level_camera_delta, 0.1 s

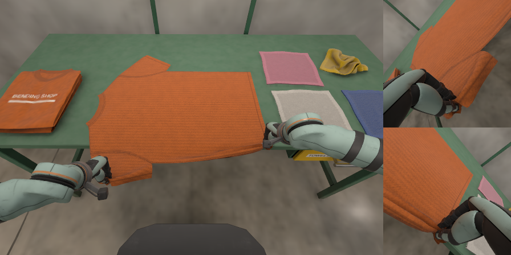R 255 544 324, 1 99 -10, 1 10 99, 0, tips 13 29 105, 18 42 105, 2 42 105. L -250 535 200, 0 100 -9, -1 -9 -100, 0, tips 13 -30 106, 18 -41 105, 4 -40 106. Base. Head 0 50. Camera 1410, 0 81 58, 100 0 0

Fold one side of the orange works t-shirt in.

R500498503497500500500t504532484i497479489m502491494 L500488511498500500501t504466483i496520489m500510494 B500500500
